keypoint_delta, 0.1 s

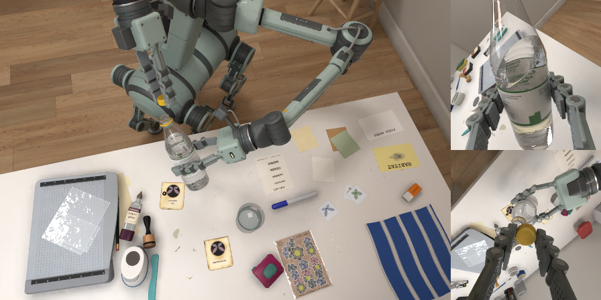R -105 545 341, 22 85 -48, 70 -48 -53, 30. L -74 701 254, -89 44 -16, 7 46 88, 59. Camera 810, 4 93 37, 100 -5 0

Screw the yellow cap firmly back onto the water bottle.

R500499501497490478504512520 L504503498493487502494493511
